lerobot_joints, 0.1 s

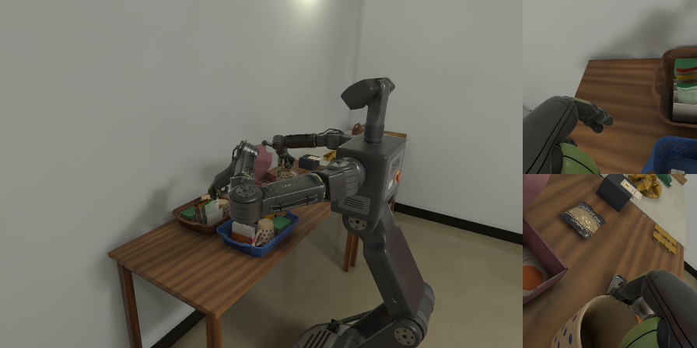R joints 79 35 -88 55 52 -93 111, 608 -408 151, 2 3 -100, 0 -100 -3, 77, tips 16 1 125, 23 97 127, 6 89 125, -10 41 57, -22 41 52. L joints 79 61 -70 121 60 -88 96, 483 240 279, 6 -31 -95, -82 -55 13, 91, tips 15 6 125, 24 -99 126, 6 -99 125, -10 -40 66, -21 -39 59. Torso joints 465. Base. Camera -289 1166 830, 52 -78 -36, -83 -56 2
{"right_j1.pos": 79.4, "right_j2.pos": 35.5, "right_j3.pos": -87.8, "right_j4.pos": 54.8, "right_j5.pos": 51.5, "right_j6.pos": -93.3, "right_j7.pos": 111.4, "right_grip.pos": 80, "right_thumb_x.pos": 15.6, "right_thumb_y.pos": 0.9, "right_thumb_z.pos": 125.3, "right_index_x.pos": 23.3, "right_index_y.pos": 96.5, "right_index_z.pos": 127.1, "right_middle_x.pos": 6.3, "right_middle_y.pos": 89.2, "right_middle_z.pos": 125.4, "right_ring_x.pos": -9.6, "right_ring_y.pos": 41.2, "right_ring_z.pos": 57.0, "right_little_x.pos": -21.6, "right_little_y.pos": 41.0, "right_little_z.pos": 51.6, "left_j1.pos": 78.7, "left_j2.pos": 61.2, "left_j3.pos": -69.8, "left_j4.pos": 120.8, "left_j5.pos": 59.9, "left_j6.pos": -88.0, "left_j7.pos": 96.4, "left_grip.pos": 94, "left_thumb_x.pos": 14.6, "left_thumb_y.pos": 6.2, "left_thumb_z.pos": 124.5, "left_index_x.pos": 23.7, "left_index_y.pos": -99.5, "left_index_z.pos": 125.5, "left_middle_x.pos": 6.4, "left_middle_y.pos": -99.2, "left_middle_z.pos": 125.5, "left_ring_x.pos": -9.5, "left_ring_y.pos": -40.5, "left_ring_z.pos": 65.8, "left_little_x.pos": -21.2, "left_little_y.pos": -38.7, "left_little_z.pos": 59.2, "t1.pos": 464.6, "forward.pos": 0.0, "left.pos": 0.0, "turn_left.pos": 0.0}

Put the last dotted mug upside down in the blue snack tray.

{"right_j1.pos": 81.4, "right_j2.pos": 42.9, "right_j3.pos": -83.4, "right_j4.pos": 69.3, "right_j5.pos": 56.3, "right_j6.pos": -93.4, "right_j7.pos": 112.8, "right_grip.pos": 64, "right_thumb_x.pos": 15.7, "right_thumb_y.pos": 20.8, "right_thumb_z.pos": 126.2, "right_index_x.pos": 23.5, "right_index_y.pos": 90.9, "right_index_z.pos": 128.0, "right_middle_x.pos": 6.2, "right_middle_y.pos": 73.4, "right_middle_z.pos": 123.3, "right_ring_x.pos": -10.6, "right_ring_y.pos": 42.1, "right_ring_z.pos": 56.1, "right_little_x.pos": -21.4, "right_little_y.pos": 41.5, "right_little_z.pos": 51.1, "left_j1.pos": 77.8, "left_j2.pos": 60.8, "left_j3.pos": -65.2, "left_j4.pos": 115.4, "left_j5.pos": 71.5, "left_j6.pos": -82.3, "left_j7.pos": 98.3, "left_grip.pos": 94, "left_thumb_x.pos": 14.7, "left_thumb_y.pos": 6.1, "left_thumb_z.pos": 124.5, "left_index_x.pos": 23.7, "left_index_y.pos": -98.9, "left_index_z.pos": 125.5, "left_middle_x.pos": 6.4, "left_middle_y.pos": -98.7, "left_middle_z.pos": 125.5, "left_ring_x.pos": -9.5, "left_ring_y.pos": -40.5, "left_ring_z.pos": 65.9, "left_little_x.pos": -21.0, "left_little_y.pos": -38.7, "left_little_z.pos": 59.2, "t1.pos": 464.9, "forward.pos": 0.0, "left.pos": 0.1, "turn_left.pos": 0.0}
